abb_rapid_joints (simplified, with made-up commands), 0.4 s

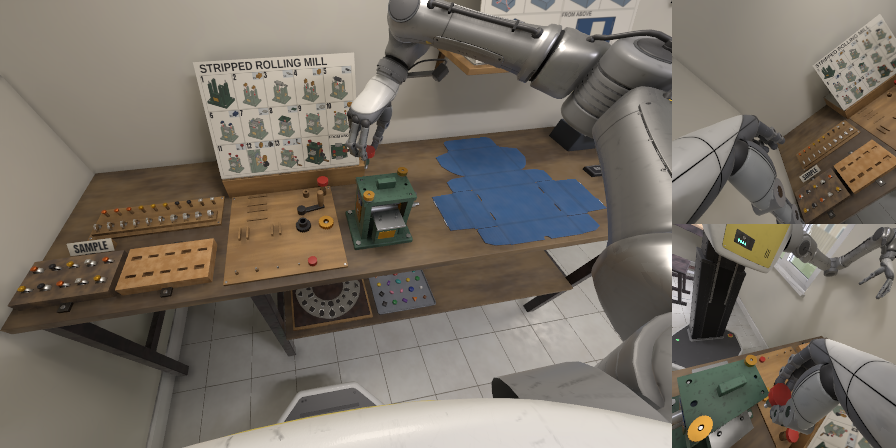R joints 81 55 -66 87 129 -84 -74, 627 -166 228, 1 0 -100, -54 84 0, 27, tips 15 29 134, 26 72 136, 7 72 135, -11 47 60. L joints -1 90 47 122 95 -98 32, 435 517 445, 0 0 -100, -100 0 0, 104, tips 9 10 133, 25 -112 135, 6 -113 135, -11 -113 131. Torso joints 712. Base. Head -9 51. Camera 130 -11 597, 61 -10 -78, -16 -99 0
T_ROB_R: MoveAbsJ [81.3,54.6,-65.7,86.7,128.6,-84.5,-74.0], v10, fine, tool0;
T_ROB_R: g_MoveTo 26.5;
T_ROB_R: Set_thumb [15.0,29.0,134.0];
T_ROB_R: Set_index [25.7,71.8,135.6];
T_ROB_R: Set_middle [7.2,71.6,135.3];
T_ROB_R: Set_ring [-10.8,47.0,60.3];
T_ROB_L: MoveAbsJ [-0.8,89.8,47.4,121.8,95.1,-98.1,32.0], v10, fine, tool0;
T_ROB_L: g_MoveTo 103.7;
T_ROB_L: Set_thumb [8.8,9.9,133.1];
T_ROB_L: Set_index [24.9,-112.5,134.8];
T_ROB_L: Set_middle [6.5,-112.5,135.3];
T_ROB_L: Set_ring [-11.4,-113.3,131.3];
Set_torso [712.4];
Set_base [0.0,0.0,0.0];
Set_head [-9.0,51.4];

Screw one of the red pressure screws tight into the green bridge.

T_ROB_R: MoveAbsJ [82.7,58.7,-63.5,88.0,133.0,-98.9,-87.3], v200, fine, tool0;
T_ROB_R: g_MoveTo 11.6;
T_ROB_R: Set_thumb [15.8,42.4,130.6];
T_ROB_R: Set_index [24.7,64.6,134.1];
T_ROB_R: Set_middle [6.1,65.8,132.5];
T_ROB_R: Set_ring [-10.8,47.1,60.3];
T_ROB_L: MoveAbsJ [-1.0,89.4,47.3,122.1,94.8,-98.0,31.9], v10, fine, tool0;
Set_torso [715.2];
